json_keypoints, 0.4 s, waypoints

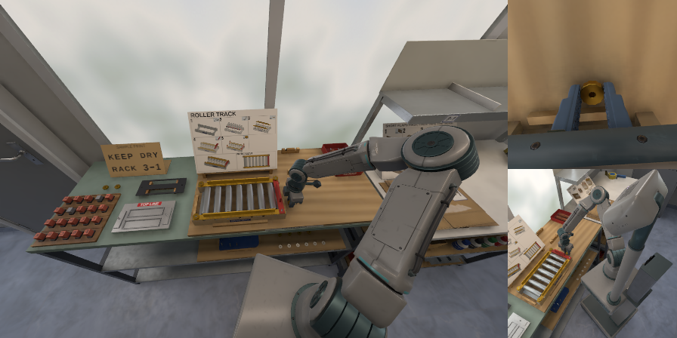R 449 139 36, 0 0 -100, -92 -39 0, 25. Base. Head 18 48. Camera -1 175 734, 64 21 -74, 31 -95 0
{"arm": {"points": [449.9, 138.9, 155.7, 469.9, 147.9, 35.6, 428.7, 130.6, 35.8]}, "base": [0.0, 0.0, 0.000], "head": [0.314, 0.837]}

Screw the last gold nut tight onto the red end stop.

{"arm": {"points": [449.7, 138.4, 206.7, 463.7, 151.6, 86.7, 434.7, 125.5, 86.8]}}
